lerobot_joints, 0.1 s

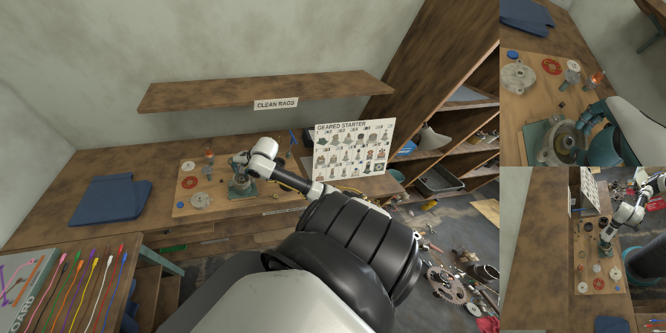R joints -10 46 123 34 -67 19, 408 -357 146, 1 -1 -100, 100 10 1, 26, tips 15 27 124, 24 67 125, 7 67 125, -10 40 66, -21 39 60. Torso joints 424. Base. Head -44 49. Camera 49 -60 724, 47 -46 -75, -69 -72 0
{"j1.pos": -10.3, "j2.pos": 46.0, "j3.pos": 122.6, "j4.pos": 34.0, "j5.pos": -67.1, "j6.pos": 18.9, "grip.pos": 27, "thumb_x.pos": 14.9, "thumb_y.pos": 26.6, "thumb_z.pos": 123.9, "index_x.pos": 24.1, "index_y.pos": 67.3, "index_z.pos": 125.1, "middle_x.pos": 6.6, "middle_y.pos": 67.5, "middle_z.pos": 125.1, "ring_x.pos": -9.6, "ring_y.pos": 40.1, "ring_z.pos": 65.8, "little_x.pos": -21.2, "little_y.pos": 38.7, "little_z.pos": 60.0, "t1.pos": 423.6, "forward.pos": 0.0, "left.pos": 0.0, "turn_left.pos": 0.0, "pan.pos": -44.0, "tilt.pos": 48.5}

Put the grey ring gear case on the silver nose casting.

{"j1.pos": -12.3, "j2.pos": 49.3, "j3.pos": 120.8, "j4.pos": 32.7, "j5.pos": -63.9, "j6.pos": 25.0, "grip.pos": 45, "thumb_x.pos": 14.9, "thumb_y.pos": 13.6, "thumb_z.pos": 123.9, "index_x.pos": 24.1, "index_y.pos": 80.3, "index_z.pos": 125.1, "middle_x.pos": 6.6, "middle_y.pos": 80.5, "middle_z.pos": 125.1, "ring_x.pos": -9.7, "ring_y.pos": 40.3, "ring_z.pos": 65.8, "little_x.pos": -21.0, "little_y.pos": 38.6, "little_z.pos": 60.0, "t1.pos": 423.6, "forward.pos": 0.0, "left.pos": 0.0, "turn_left.pos": 0.0, "pan.pos": -43.9, "tilt.pos": 48.5}
